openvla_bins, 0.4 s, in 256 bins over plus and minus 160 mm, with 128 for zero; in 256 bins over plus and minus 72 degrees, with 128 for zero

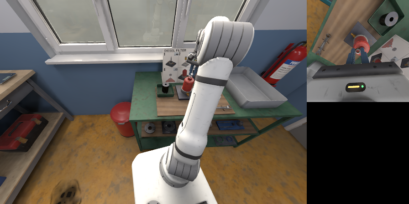R 271 -198 712, 0 65 76, -74 -51 44, 16. Camera 640, 0 -65 -76

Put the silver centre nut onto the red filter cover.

133 117 142 127 117 115 27
